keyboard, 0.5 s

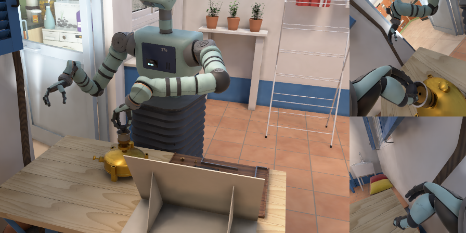R -501 573 1458, 28 64 -71, -93 0 -36, 50, tips 12 8 105, 18 71 105, 4 70 105. L -189 604 1294, 1 100 0, 94 -1 -33, 21, tips 13 -22 105, 20 -56 106, 5 -57 105. Base. Camera 805, 1 39 92, 100 -3 0

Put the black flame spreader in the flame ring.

R> x1 L> f1 x15 middle 0 1 -1
